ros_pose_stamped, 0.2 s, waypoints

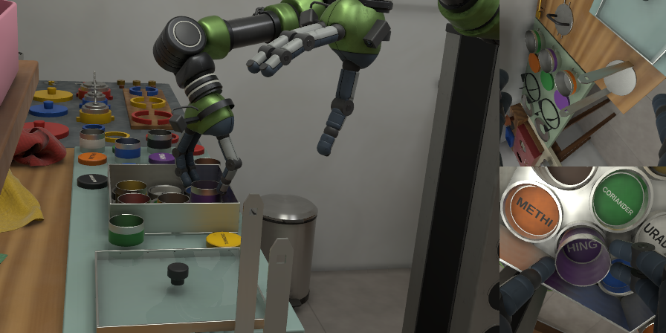R 405 -8 67, 0 0 -100, 67 -74 0, 49, tips 0 -34 145, 12 32 147, -12 33 146. L 369 361 286, 62 31 -72, -65 -31 -69, 126, tips 0 75 145, 12 -74 147, -12 -74 147. Base. Camera 605 1118 457, -23 -93 -30, -97 22 7
right_pose: {position: {x: 0.4054, y: -0.0084, z: 0.0672}, orientation: {x: -0.933, y: -0.361, z: 0.001, w: 0.000}}
right_gripper: {position: 0.0493}
right_thumb: {thumb_x: 0.0000, thumb_y: -0.0339, thumb_z: 0.1451}
right_index: {index_x: 0.0115, index_y: 0.0322, index_z: 0.1466}
right_middle: {middle_x: -0.0115, middle_y: 0.0328, middle_z: 0.1464}
left_pose: {position: {x: 0.3690, y: 0.3606, z: 0.2860}, orientation: {x: -0.785, y: 0.493, z: -0.197, w: 0.318}}
left_gripper: {position: 0.1261}
left_thumb: {thumb_x: 0.0000, thumb_y: 0.0752, thumb_z: 0.1454}
left_index: {index_x: 0.0115, index_y: -0.0741, index_z: 0.1465}
left_middle: {middle_x: -0.0115, middle_y: -0.0741, middle_z: 0.1465}
base: {forward: 0.0000, left: 0.0000, turn_left: 0.000}

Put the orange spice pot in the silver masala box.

right_pose: {position: {x: 0.4050, y: -0.0105, z: 0.0877}, orientation: {x: -0.934, y: -0.357, z: 0.002, w: 0.000}}
right_gripper: {position: 0.0496}
right_index: {index_x: 0.0115, index_y: 0.0319, index_z: 0.1465}
right_middle: {middle_x: -0.0115, middle_y: 0.0325, middle_z: 0.1463}
left_pose: {position: {x: 0.3689, y: 0.3605, z: 0.2861}, orientation: {x: -0.785, y: 0.493, z: -0.197, w: 0.318}}
